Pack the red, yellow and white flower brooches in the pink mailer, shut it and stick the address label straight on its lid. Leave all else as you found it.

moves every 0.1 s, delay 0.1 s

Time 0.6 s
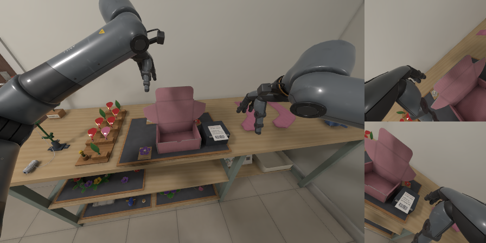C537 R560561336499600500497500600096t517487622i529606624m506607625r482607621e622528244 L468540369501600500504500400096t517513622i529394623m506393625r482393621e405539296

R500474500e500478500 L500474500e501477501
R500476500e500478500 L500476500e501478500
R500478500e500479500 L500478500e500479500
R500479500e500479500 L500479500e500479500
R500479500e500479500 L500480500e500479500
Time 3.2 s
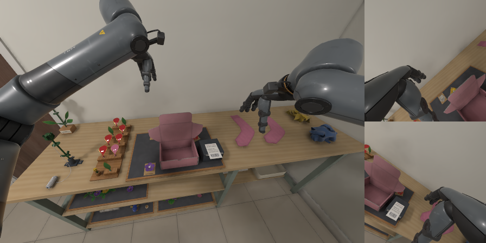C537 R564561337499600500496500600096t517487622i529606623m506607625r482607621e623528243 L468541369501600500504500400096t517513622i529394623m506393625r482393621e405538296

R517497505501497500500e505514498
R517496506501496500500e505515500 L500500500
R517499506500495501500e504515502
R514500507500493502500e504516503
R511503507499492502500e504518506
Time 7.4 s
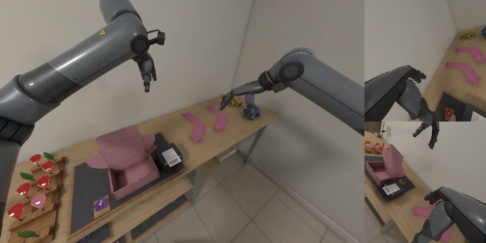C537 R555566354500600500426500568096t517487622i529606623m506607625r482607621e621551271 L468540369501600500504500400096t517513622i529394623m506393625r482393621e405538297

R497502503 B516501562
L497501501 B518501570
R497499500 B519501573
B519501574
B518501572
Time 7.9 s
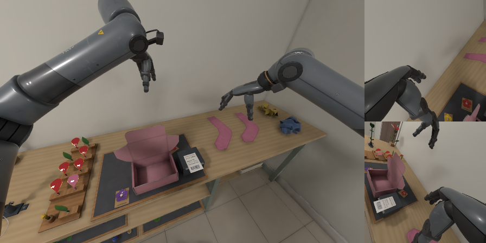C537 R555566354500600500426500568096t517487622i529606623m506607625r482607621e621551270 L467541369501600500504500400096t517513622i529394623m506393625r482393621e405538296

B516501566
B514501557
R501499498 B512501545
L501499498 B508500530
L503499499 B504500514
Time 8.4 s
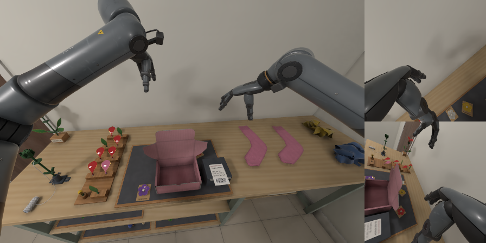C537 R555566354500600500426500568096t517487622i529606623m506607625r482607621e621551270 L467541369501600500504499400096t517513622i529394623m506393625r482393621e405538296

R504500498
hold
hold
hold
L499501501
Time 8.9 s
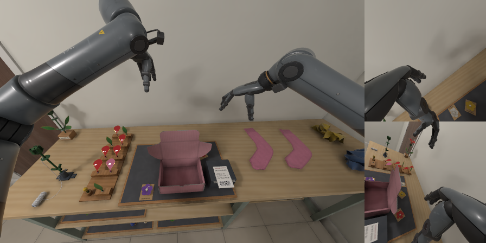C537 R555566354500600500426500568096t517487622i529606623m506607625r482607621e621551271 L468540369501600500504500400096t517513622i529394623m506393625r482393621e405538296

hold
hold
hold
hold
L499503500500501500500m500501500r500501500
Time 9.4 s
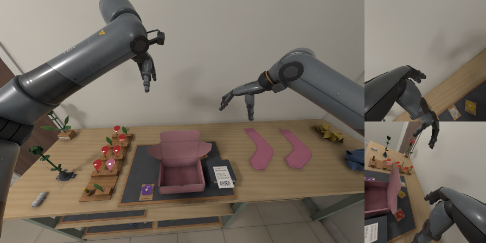C537 R555566354500600500426500568096t517487622i529606623m506607625r482607621e621551270 L468541369501600500504500400096t517513622i529394623m506393625r482393621e405538296

L497518502500505500500t500495502i499506501m500506500r501506500
L496535503500511499500t500489502i499511501m500512500r501512500
L494546503499514499500i499511501m500512500r501512500
L494550504499515498500t500489500i499512500m500512500r501512500
L494551504499516498500t500490500i499510500m500511500r501510500
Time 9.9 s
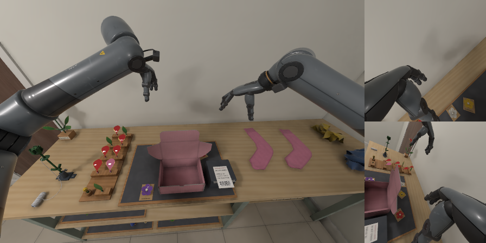C537 R555566354500600500426500568096t517487622i529606623m506607625r482607621e621551270 L467553370501600499490499400083t517504624i528404625m506403625r483404621e400545294

L495551504500516499500t500491500i500504500m500505500r500505500
L494551504500515499500t500495500i500503500m500504500r500504500
L494551504499515499500i500502500m500501500e491519489
L494551504499516499500t500491500i499507500m500503500
L495551504500515498500t500499500i500501500m500501500
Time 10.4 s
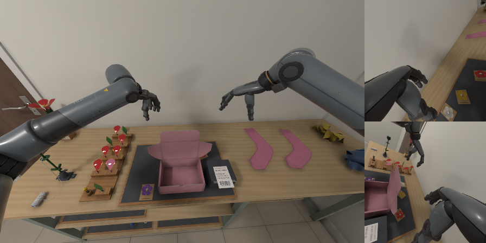C537 R555566354500600500426500568096t517487622i529606623m506607625r482607621e621551270 L464581373503600497462499408063t517493624i527413625m506413625r484413621e394559287

L495552503500515498500
L495551503499514499500
L495551504499514499500
L496551504500514499500
L496549503500512499500
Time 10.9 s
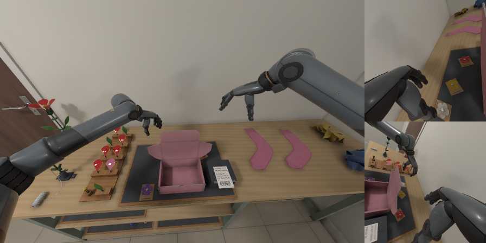C537 R555566354500600500426500568096t517487622i529606623m506607625r482607621e621551270 L461609375505600495438499422061t517492624i527415625m506414625r484414621e394570285

L496547502500510499500
L497541501500507500500
L498533500500504500500
L500518500500502500500
L500506500
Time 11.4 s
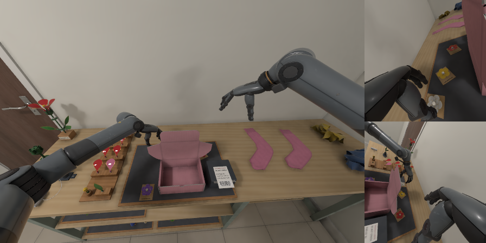C537 R555566354500600500426500568096t517487622i529606623m506607625r482607621e621551270 L459633376505600494426500433061t517492624i527414625m506414625r484414621e398579285

hold
hold
hold
L500505503501498500500
L500510506501497500500
L500518506500496500500e506504504
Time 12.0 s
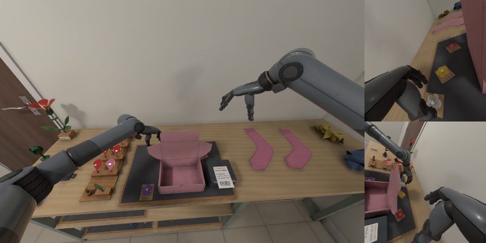C537 R555566354500600500426500568096t517487622i529606623m506607625r482607621e621551270 L459635377505600495426500433061t517492624i527414625m506414625r484414621e399580285

L500522506500496500500
L500526504
L500527501
L500523500
L500517500
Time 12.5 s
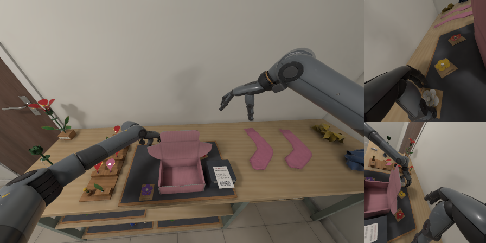C537 R555566354500600500426500568096t517487622i529606623m506607625r482607621e621551270 L459647379506600495429500429061t517492624i527414625m506414625r484414621e403584286

L500511499500500501500
L499511498m500497501
hold
L498511498
L498510498m500496502
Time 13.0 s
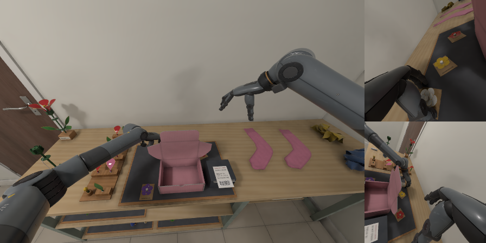C537 R555566354500600500426500568096t517487622i529606623m506607625r482607621e621551271 L460650381505600496430501429061t517493624i527414625m506416623r484414621e404585287

L497504497m500495502
L497499496i500503500m500501502r500503500
L498499497t500501500i500505500m500504501r500505500
Lm500505500
L500500499i500505500m500505500r500505500
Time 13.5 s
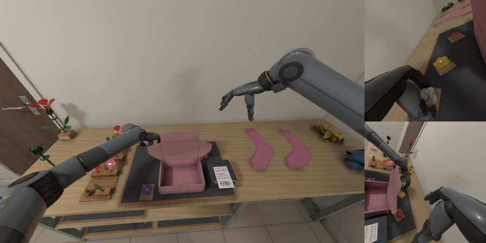C537 R556566354500600500426500568096t517487622i529606623m506607625r482607621e621551270 L459649379505600496429500429059t517492624i527418625m506416625r484417621e403585285

Li500505500m500505500r500505500
Li500505500m500505500r500505500
Li500505500m500505500r500505500
Li500505500m500506500r500505500
Li500505500r500505500
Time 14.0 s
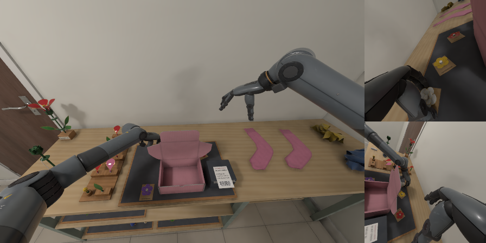C537 R555566354500600500426500568096t517487622i529606623m506607625r482607621e621551270 L459649379505600495429500429053t517493624i526425625m506423625r485424621e403585286

Li499505500m500506500r500505500
Li499505500m500506500r500505500
Li499505500m500506500r500505500
Li499506500m500500499r500505500
Li499506500r500505500
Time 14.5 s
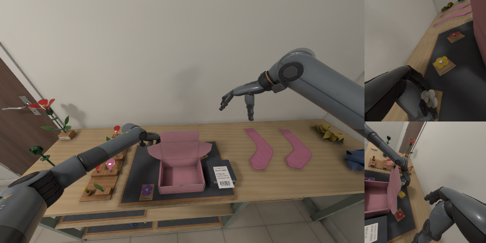C537 R555566354500600500426500568096t517487622i529606623m506607625r482607621e621551270 L459649379505600495429500429047t517494624i525432625m506430625r486432621e403585286

Li499506500r500505500
Li500504500r500505500
Lt500495500i500501499m500501500r500503500
Lr500501500
Lt500494500i500501499m500502500r500501500
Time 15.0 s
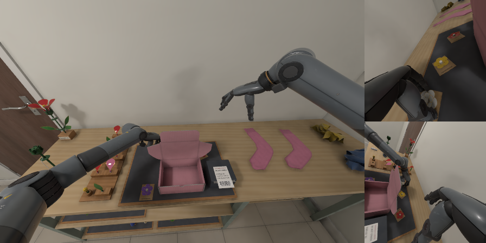C537 R555566354500600500426500568096t517487622i529606623m506607625r482607621e621551270 L459649379505600495429500429044t517493624i525437625m506429624r486438621e403585286

L500502500i500503500
L500503500
hold
hold
hold
R493517504500496500500t500505501i499495501m500494500r500495500 L499499499
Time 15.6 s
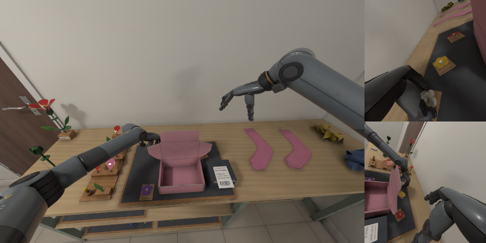C537 R555566354500600500426500568096t517487622i529606623m506607625r482607621e621551270 L459649379505600495430500429042t517492624i525437625m506429624r486439621e403585286

R486534507500492500500t500511502i499489501m500489500r501489500 L499494499
R481545509500489500500i499489501m500488500r501488500 L497485497500502500500
R480547510500488500500t500512501i499488500m500488500r501489500 L494476493500504499500
R480548509500488500500t500511500i499490500m500489500r501489500 L487472482500507499500
R480547509501488500500t500502500i500499500m500501500r500495500 L481473472500510499500
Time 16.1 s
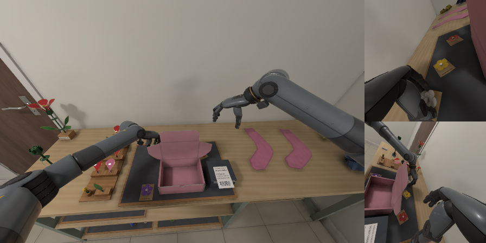C537 R548584358500600500417500556079t517499624i528593625m506594625r483594621e618560275 L458643377505600495427500431042t517492624i525437625m506429624r486439621e400582284

R480547509501489500500i500499500m500499500r500499500 L475475463499512499500
R480548509500489500500t500502500i500498500m500497500r500498500 L473478458498514499500e470480472
R481549509500489500500t500503500i500498500m500497500 L474480455498514499500
R482548509501489501500t500503500m500499500 L476481454497513499500
R483548508501490501500i500498500m500498500 L480483450496512499500
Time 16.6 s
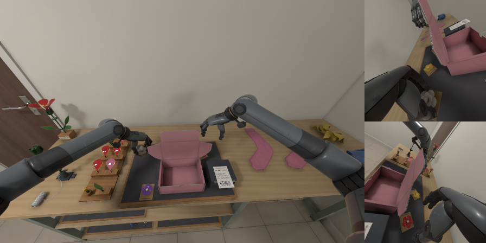C537 R538610363500600499407501537067t517504624i527587625m506588625r484587621e610574283 L446630358505600494414501449042t517492624i525437625m506429624r486439621e384573270

R485546507500491500500i500499500m500499500 L485484449495511499500
R489540505500493500500t500501500 L495485448494510500500
R494533503501496500500t500503500i500499500m500499500 L507487449493508501500
R498519501t500501500 L523490455494505502500e494481487
R501506500 L537492463495502502500
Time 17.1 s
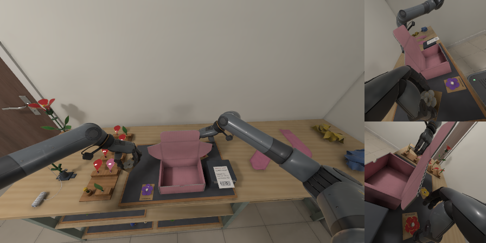C537 R531633366500600500403500523065t517506624i527587625m506587625r484587621e601584287 L441622331503599486406498466042t517491624i525437625m506429624r486439621e375561254

R501500499500500500500t500501500i500499500m500499500 L548495477498499501500
Ri500499500 L554499489501496501500
Rt500499500i500500499 L556502499504494501500
R500500501t500501500i500499500m500499500 L555504505506493501500
Ri500501500m500500499 L554508509507492501500
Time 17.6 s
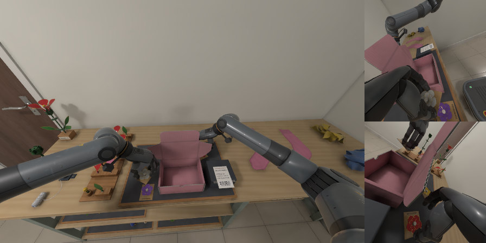C537 R531635366500600500403500522062t517507624i527585625m506586625r484587621e600584287 L465621320500599484407494463041t517491624i525437625m506429624r486439621e377565260

Rm500500499 L550511512509490500500
Rm500501500 L542513512509490500500
L531514511508491500500
Rm500500501 L517509507506494500500
L505504502
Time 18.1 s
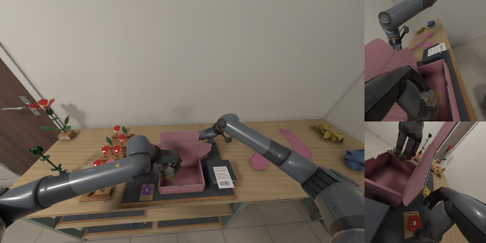C537 R531635366500600500403500522062t517507624i527586625m506587624r484587621e600584287 L489626326500600498415499447041t517491624i525437625m506429624r486439621e390583272

hold
hold
hold
hold
R500511500 L499514501
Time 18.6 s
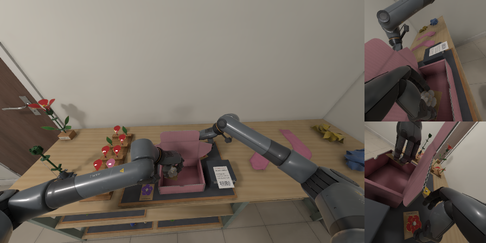C537 R531635366500600500403500522062t517507624i527586625m506586625r484587621e600584287 L491627327500600500416500446041t517491624i525437625m506429624r486439621e391584272

R500522501 L497528501
R500525501 L497532501
R500522502 L497529501
R500519500e497504501 L498524500
R500516500 L500521499e502505498
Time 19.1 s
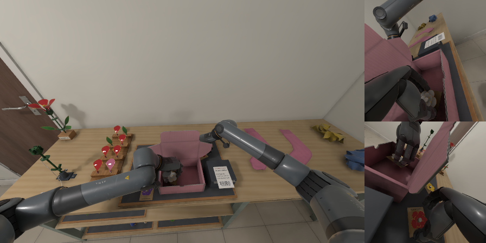C537 R531645367500600500402500522062t517507624i527586625m506586625r484587621e598588287 L489641327500600500416500445041t517491624i525437625m506430624r486439621e392589269

R500513500 L500517500e502504499
R500511500 L500513500
L500508500
hold
R500500499
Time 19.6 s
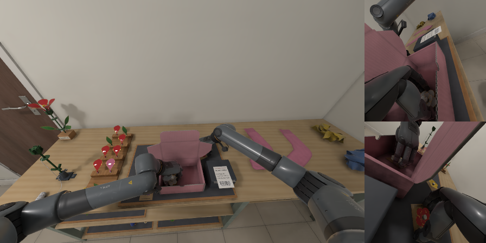C537 R531651367500600500403500522062t517507624i527586625m506586625r484587621e597589287 L489648328500600500416500445041t517491624i525437625m506430624r486439621e393592268

hold
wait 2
R500499500
Rt500501500i500497500m500497500r500497500 Lt501498500
Rt500503500i500495500m500495500r500495500 Lt500499500i500501500
R500499500m500495500 Lt500501500i500499500m500499500r500499500
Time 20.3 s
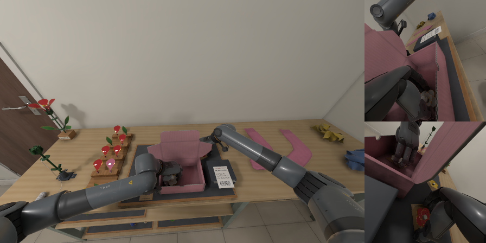C537 R531651367500600500403500522060t517508624i527585625m506585625r484585621e597589287 L489648328500600500416500445041t517491624i525437625m506430624r486439621e393592268

Rt500503500i500495500m500495500r500495500 Lt500502500i500498500m500498500r500498500
Rt500503500i500495500m500495500r500495500 Lt500502500i500498500m500497500r500497500
Rt500503500i500495500m500494500r500495500 Lt500503500i500497500m500497500r500497500
Rt499504500i500495500m500494500r500495500 Lt500505500i501490500m500491500r499490500
Rt499504500i500495500m500494500r500495500 Lt500505499i502482499m500489500r498482500
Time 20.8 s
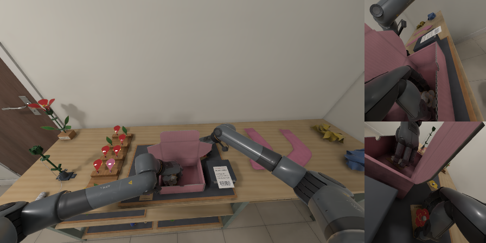C537 R531650367500600500403500522048t517512624i526577625m506576625r485578621e597589287 L489648328500600500416500445047t517494624i525434625m506426624r486436621e393592268

Rt500504500i500495500m500494500r500495500 Lt500502500i502483499r498483500
Rt500499499i500495500m500500499r500495500 Lt500498500r499488500
Ri500495500r500495500 Lt500496500r499494500
Rt500504500i500499500m500497499r501494500 Lt500495500
Lt500495500
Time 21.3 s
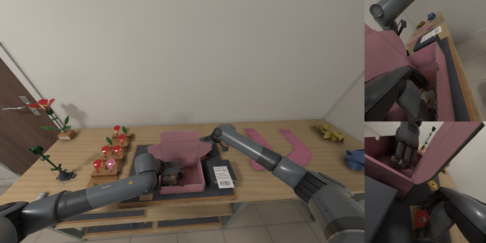C537 R531650367500600500403500522045t517511623i526571625m506574624r485570621e597589287 L489648328500600500416500445062t517494623i527416624m506416624r484417621e393592268

R500502500
R500504500 Lt500498500
hold
hold
L500500500
hold
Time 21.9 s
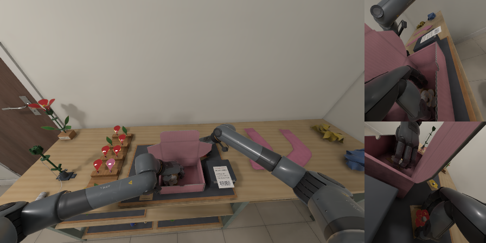C537 R531651367500600500403500522043t517513624i526572625m506573625r486566621e597589287 L489648328500600500416500445058t517491623i527416624m506416624r484416621e393592269

L499497500
R500498500 L498482499499501500500
R501493500 L497464498499503500500t500502500i500498500m500498500r500498500
R503484499 L493453496498505499500
R507476499 L487450493497506499500
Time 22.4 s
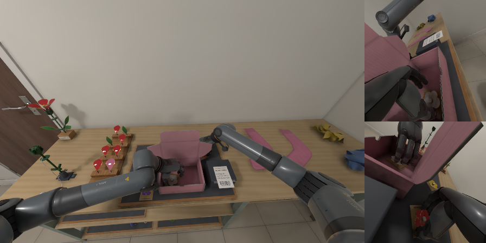C537 R531650367500600500403500522043t517513624i526572625m506573625r486566621e597589287 L489640327500600500415500447059t517491623i527416624m506416624r484415621e391587269

R515470498500501500500 L481451491497508499500
R523467495500502501500 L477453491496510498500
R532466491500503501500 L472456493495511498500
R538467488501503501500 L467458495495512498500
R539472481501504501500 L463461500496513497500
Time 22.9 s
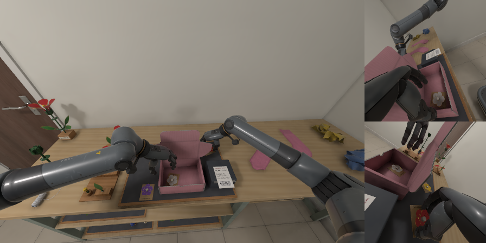C537 R541634364499600501403499525042t517514624i526572625m506573625r486566621e606582282 L478615322502600494408500461062t517492623i527414624m506414624r484414621e381567267

R536477473500504501500e531477466 L461465507497512497500
R529482463500503501500 L459469516497511497500
R520487456500502502500 L459475524498511498500
R505494452500502501500 L463483533499510499500
R491498452500502501500 L468490541500509500500
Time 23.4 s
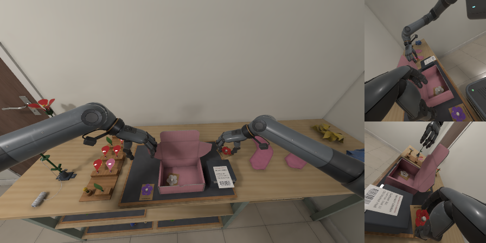C537 R558622348497600503405496531042t517514624i526572625m506573625r486566621e622570262 L458597327505599489402503483062t517492623i527414624m506414624r484414621e377556262

R476501457498502500500 L479501547501508500500
R465503464 L491512549502508500500
R456503476498502499500 L505521547502507501500
R452503486498503499500 L516526544503507502500
R449503494498503500500 L525529539504507502500
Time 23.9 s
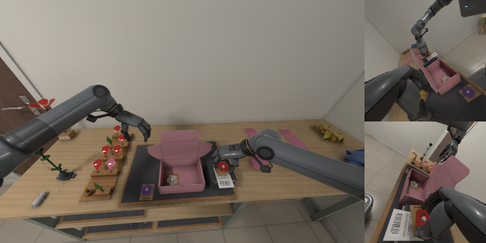C537 R544622327497600501406497535042t517514624i526572625m506573625r486566621e626563253 L450598351505599490400505498062t517492623i527414624m506414624r484414621e388564279

R449503500498504500500 L530530533504507502500
R449504504499504499500 L534530529504507502500
R452506506500504499500 L537530526504508501500e540505527
R459508505501505500500 L540530522504508501500
R468509503502505500500 L541530518504508501500
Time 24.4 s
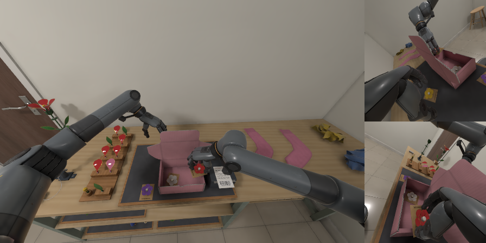C537 R516625327500600498409500541042t517514624i526572625m506573625r486566621e614582270 L466613368502600494401503512062t517492623i527414624m506414624r484414621e408569296

R483506501 L541530514504508501500
R495502500 L538531511504508501500
L529531507504507501500
L518527504503505501500
L508517502
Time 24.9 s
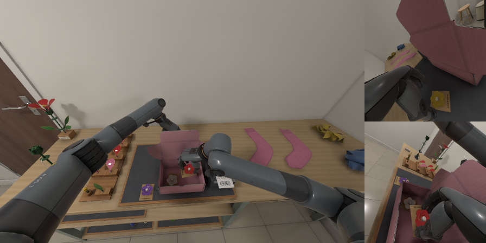C537 R507627328500600500411500545042t517514624i526572625m506573625r486566621e608588275 L486630376501600500404501527062t517492623i527414624m506414624r484414621e431573304

hold
hold
hold
R501515500 L501512499
R500530500 L502523497
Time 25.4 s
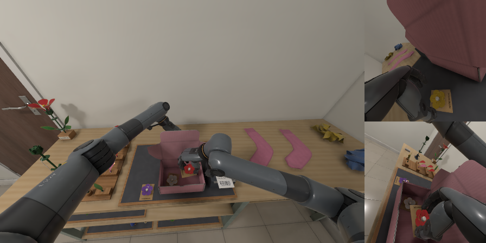C537 R508627328500600500411500545042t517514624i526572625m506573625r486566621e608588275 L488634376500600501404500528062t517492623i527414624m506414624r484414621e436574305

R499534499 L502526496
R499530499 L501523497
R500526499 L501519498
R500522499 L500516499
R500518500 L500513500
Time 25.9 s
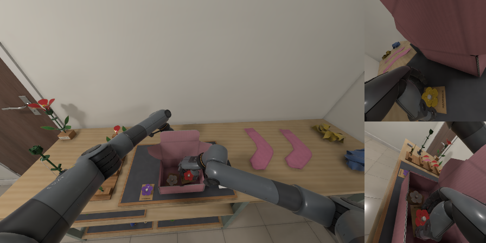C537 R507643328500600500411500545042t517514624i526572625m506573625r486566621e606594271 L489646375500600501404500528062t517492623i527414624m506414624r484414621e440578304

R500515500 L500510500
R500508500 L500506500
hold
Lm500498502
Lm500497502
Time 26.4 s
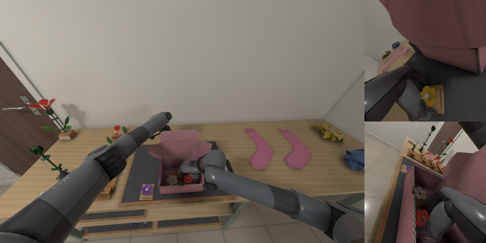C537 R507649328500600500411500545042t517514624i526572625m506573625r486566621e605597270 L489650375501600501404501528061t517492623i527414624m506416623r484414621e443578304

L498505500
Lm500496502
hold
R500500502 Lm500496502
Lm500496502
Lm500496503
Lm500495503
hold
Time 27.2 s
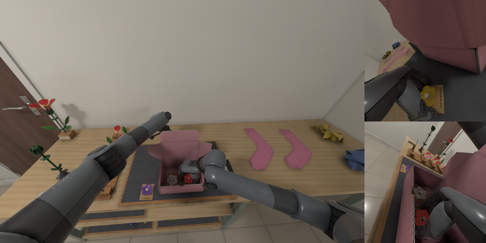C537 R508649328500600500411500545042t517514624i526572625m506573625r486566621e605596270 L489650376502600501404501528061t517493623i527414624m506415624r484414621e443578304

L499504500
L499501500
Rt500501500m500499500 L500499500t500494500i499506500m500505500r500505500
Rt501500500m500499500 Lm500505499
Rt500499500i500501500m500501500r500501500 L500500499
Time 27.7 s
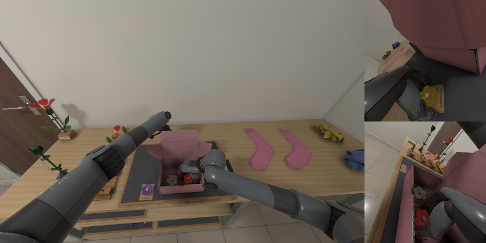C537 R508649328500600500411500545042t517514624i526572625m506573625r486566621e605596270 L489649375501600501404501528061t517492623i527415624m506414626r484415621e442578304

Rt500498500i500502500m500502500r500502500 Lt500496500i499505500m500506499r500505500
R500500500t500498500i500503500m500503500r500503500 Lt500496500i500505500m500505500r500505500
Rt500497500i500504500m500504500r500504500 Lt500496500m500505500r500505500
Rt500494500i501511500m500510500r499514500 Lt500501500i500499500m500505500r500505500
Rt500496500i501509500r499515500 Lm500505500r500505500
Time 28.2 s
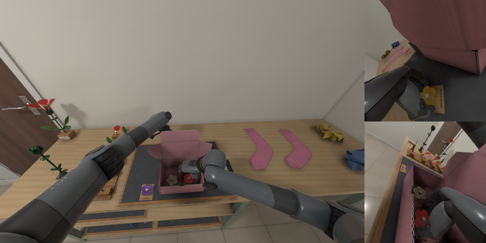C537 R508649328500600500411500545047t517511624i526575625m506576625r485569621e605596270 L489649375500600501404500528047t517486624i526422624m506423625r485423621e442578304

Rt500499500 Lm500505500r500505500
Lm500505500r500506500
Lt500499500m500501500r500503500
Lt500496500i500501500
L500501500t500495500
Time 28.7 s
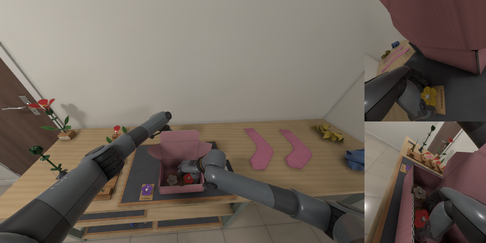C537 R508649328500600500411500545059t517509624i527584625m506584625r484584621e605596270 L489649375500600501404500528047t517488624i527421624m506428625r485430621e442578304

L500503500i500502500m500501499
L500503500m500502499
hold
L500502500
hold
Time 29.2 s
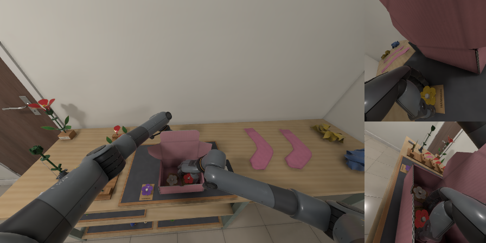C537 R508649328500600500411500545059t517509624i527584625m506584625r484584621e605596270 L489649375500600501404500528045t517486624i526422624m506428624r485430621e443578304

Lm500501500
hold
hold
R500500499
hold
hold
